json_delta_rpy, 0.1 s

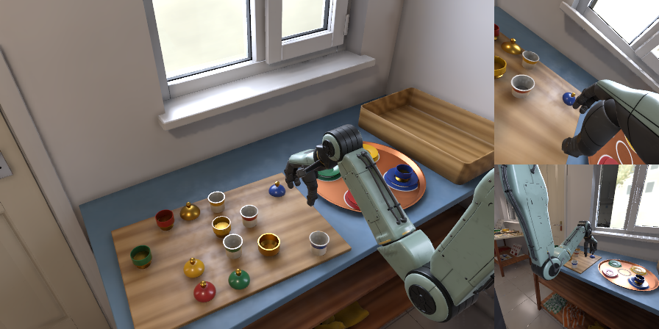R 564 -23 854, 0 -1 -100, 99 -14 0, 69, tips 19 13 149, 31 100 151, 8 100 150, -13 48 80. Base. Camera -27 502 1543, 69 -41 -60, -54 -84 -4

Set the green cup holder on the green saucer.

{"arm": {"position": {"x": 4.0, "y": 22.7, "z": -0.3}, "rotation": {"roll": -0.1, "pitch": 0.1, "yaw": 2.0}, "grip": 0.60}}
